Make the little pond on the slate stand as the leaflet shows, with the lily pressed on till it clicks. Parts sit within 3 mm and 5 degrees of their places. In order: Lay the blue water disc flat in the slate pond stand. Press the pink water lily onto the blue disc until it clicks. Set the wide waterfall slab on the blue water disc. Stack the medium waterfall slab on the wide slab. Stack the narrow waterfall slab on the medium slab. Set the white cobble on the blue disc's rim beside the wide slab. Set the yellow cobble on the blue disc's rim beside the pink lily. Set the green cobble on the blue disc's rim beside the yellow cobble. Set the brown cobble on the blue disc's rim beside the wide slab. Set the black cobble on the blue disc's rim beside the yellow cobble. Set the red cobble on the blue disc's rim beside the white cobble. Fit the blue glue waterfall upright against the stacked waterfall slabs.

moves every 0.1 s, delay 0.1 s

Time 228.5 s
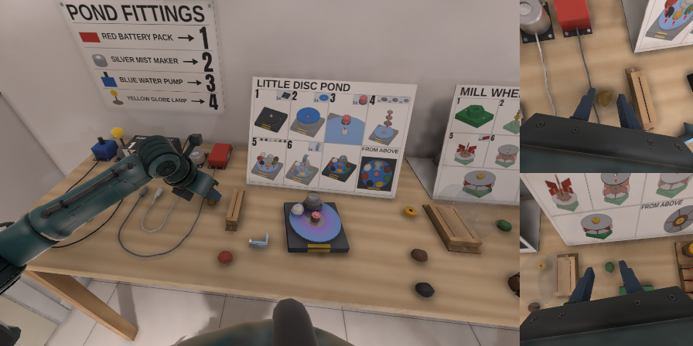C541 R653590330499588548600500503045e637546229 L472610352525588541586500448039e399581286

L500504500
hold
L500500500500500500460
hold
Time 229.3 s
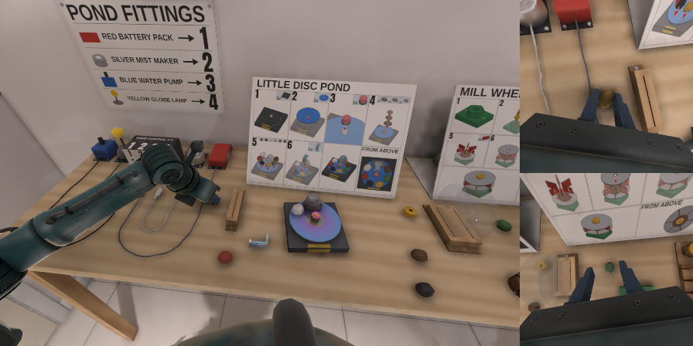C541 R653590330499587548600500503045e637546229 L472613352524588541586500450025e399582286

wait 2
L500488500
L502475500
L509463497500502500500
L519459492500505500500
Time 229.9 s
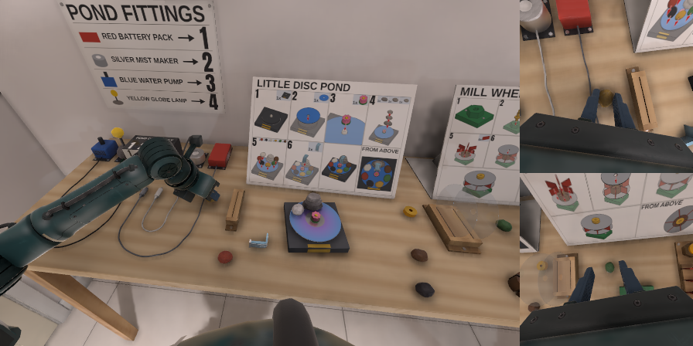C541 R653590330499588548600500503045e637546229 L472607352524588542586500450025e400580287

L531466487500508500500
L542478482500511500500
L549489479500512500500e532505519
L550497478499512500500
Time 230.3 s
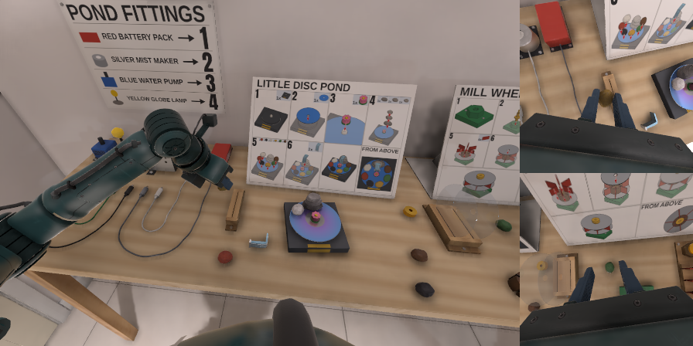C541 R653590330499588548600500503045e637546229 L485593346529588539580500440025e407577296

L550500477499513500500
L550500478500513500500
L551501477500513500500
L551500477500513499500
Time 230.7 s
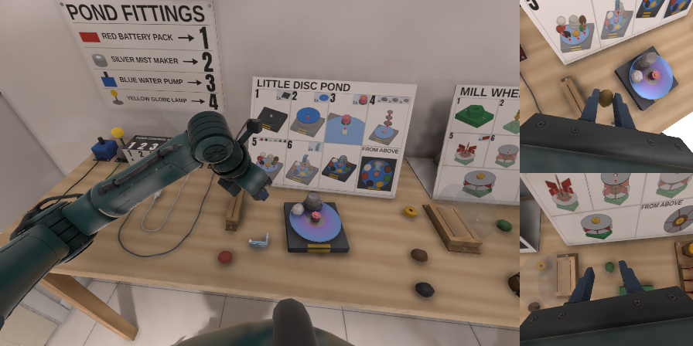C541 R653590330499588548600500503045e637546229 L507592336535588532567500426025e422579303

L551500477500513499500e539503507
L549500477500513500500e540502505
L548502477500513500500
L543504480500512499500
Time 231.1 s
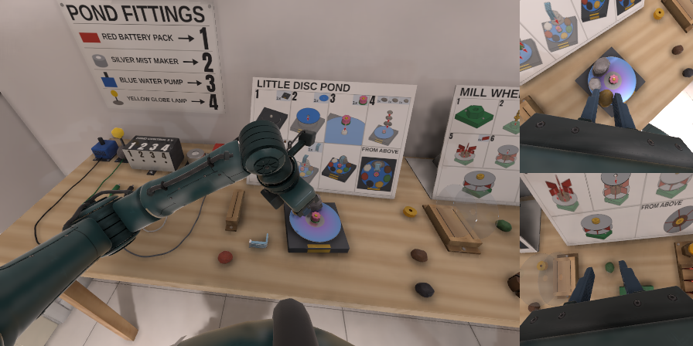C541 R653590330499587548600500503045e637546229 L529593325541588524551500414025e440579306

L530510487500508499500
L515515493
L504511497500501500500
L500504500
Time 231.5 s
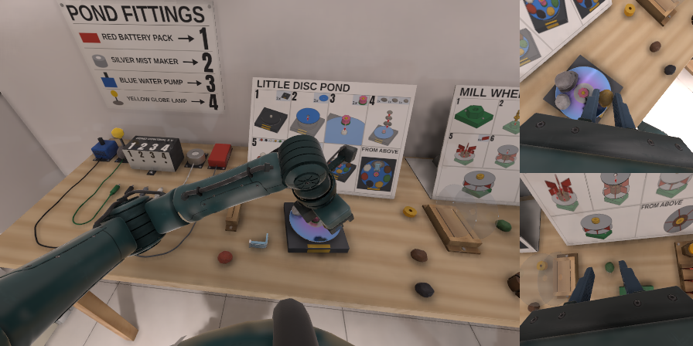C541 R653590330499588548600500503045e637546229 L542597319544588519541500409025e450580306

hold
L500500500
hold
hold
L499508500500499500500
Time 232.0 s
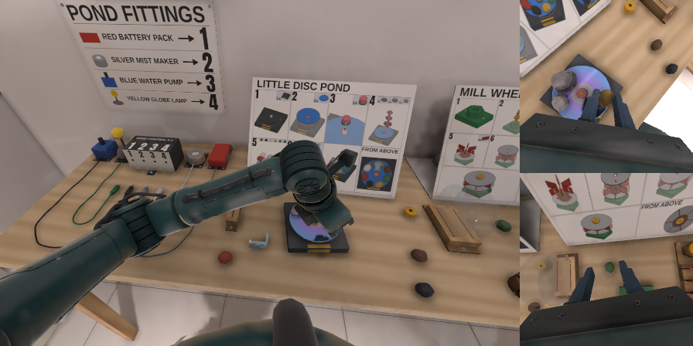C541 R653590330499588548600500503045e637546229 L543598319544588519540500408025e449580306

L499516500500498500500
L499516500
L499511500
L499506500
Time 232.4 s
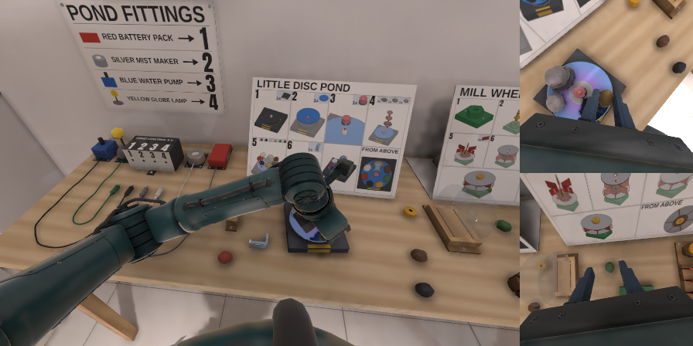C541 R653590330499588548600500503045e637546229 L542603319543588520542500409025e448583305

L500502500500500500510
L500502500500500500508
hold
hold
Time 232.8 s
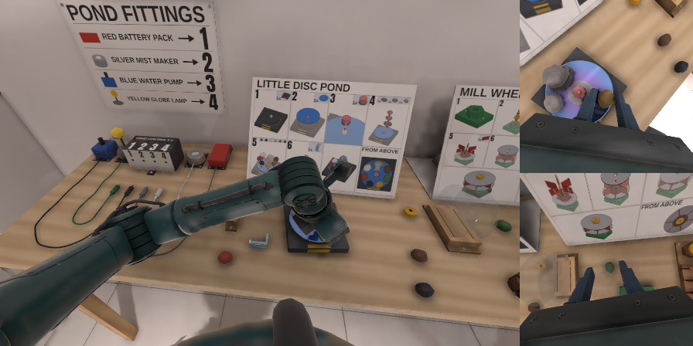C541 R653590330499588548600500503045e637546229 L542604319544588520542500409033e448583304

hold
hold
R500508500500499500495 L500488500
R500518500 L496476501500499500500e504493505
R500526500 L479476506500493500500
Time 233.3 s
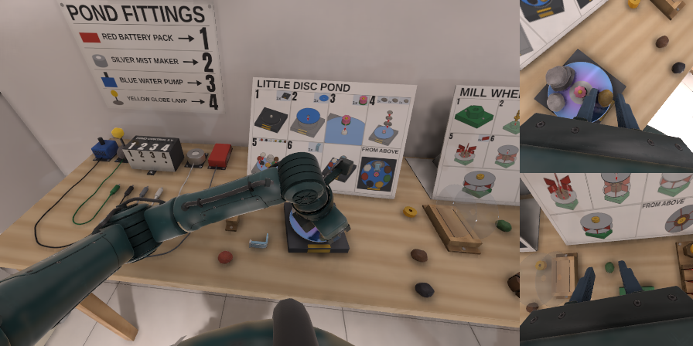C541 R653593330498588548600500504040e637546229 L542601319544588520542500409033e448582305

R500528501 L460484512500488500512
R500524500 L449488516500485500500
R500518500 L446491516500484500500
R500510500 L447491515500484500500e462500492
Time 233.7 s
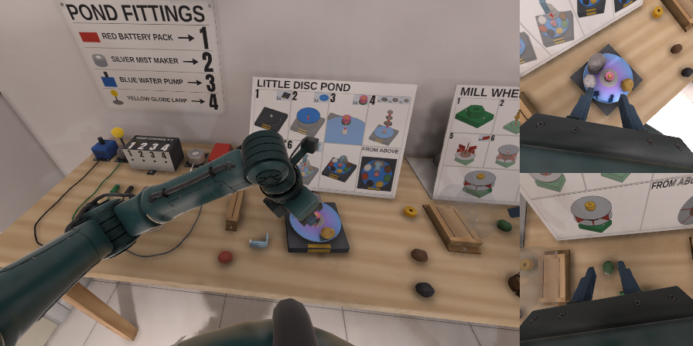C541 R653603330498588548600500504040e637548230 L524593325540587528558500418045e438580306

L446491516500485500500e463500489
L446492516500485500500
L446491516500484500500
L446491516500484501500
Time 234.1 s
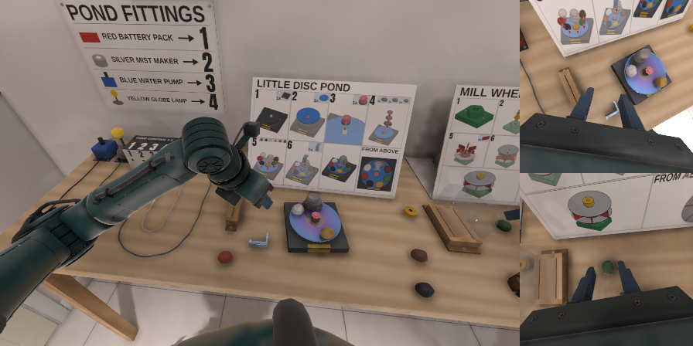C541 R653605330498587548600500504040e637549230 L501590332533587537575500434045e420580301

L445491516500484501500
L445491515500484500500e466492482
L445491515500484500500e468492480
L446491515501484500500e470489480
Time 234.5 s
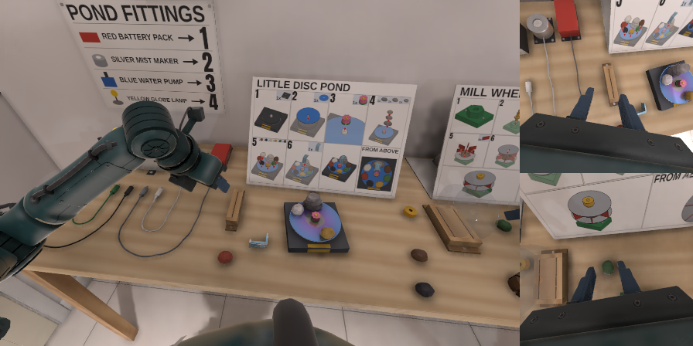C541 R653605330498587548600500504040e637549230 L477586339523587544589500454045e404576294

L446491515501484500500e471487480
L447491515500485500500e475487481
L450492514500486500500
L460493511500488501500
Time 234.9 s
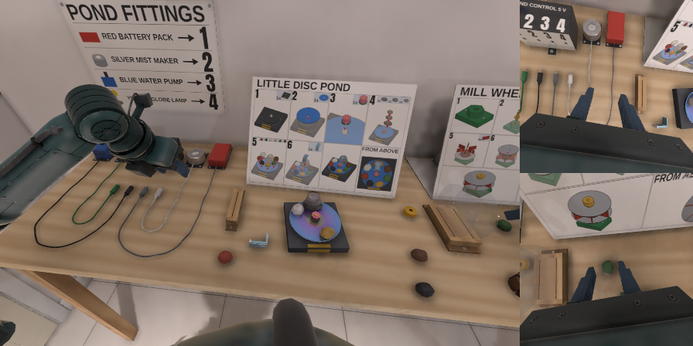C541 R653605330498587548600500504040e637549230 L453582346512587548597499476045e391571285

L472496507500492501500
L486498504501496500500
hold
hold
